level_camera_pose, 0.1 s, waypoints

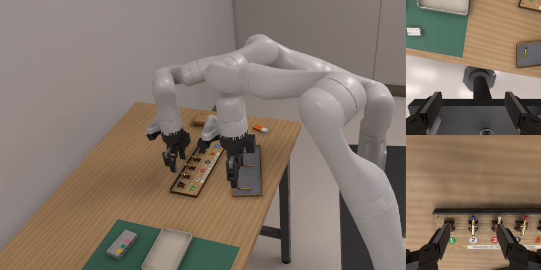R -205 1013 1271, 0 100 0, 38 -1 93, 67. L -6 840 981, 0 100 0, 20 0 98, 85. Camera 1093, -7 58 81, 99 12 0
R449753568500600500538499593067 L499710495500600500520500598085

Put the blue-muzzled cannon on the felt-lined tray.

R449757568500600500538499593020
